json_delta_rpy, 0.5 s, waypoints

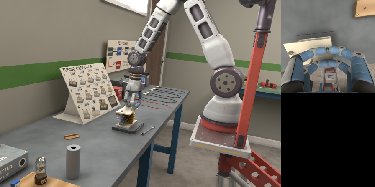R 673 -60 92, 1 0 -100, -10 -100 0, 4, tips 18 -11 130, 18 9 131, -18 5 130, -18 -6 129. Base. Camera 281 1070 442, 29 -93 -22, -94 -32 9

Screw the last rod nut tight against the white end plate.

{"arm": {"position": {"x": 5.4, "y": -13.4, "z": -0.4}, "rotation": {"roll": 0.0, "pitch": 0.0, "yaw": 50.3}, "grip": 0.08, "thumb": {"thumb_x": 0.0, "thumb_y": -3.7, "thumb_z": 0.0}, "index": {"index_x": 0.0, "index_y": 3.5, "index_z": 0.2}, "middle": {"middle_x": 0.0, "middle_y": 3.4, "middle_z": 0.4}, "ring": {"ring_x": 0.0, "ring_y": -3.3, "ring_z": 0.3}}, "base": {"forward": 0.0, "left": -0.1, "turn_left": 0.0}}
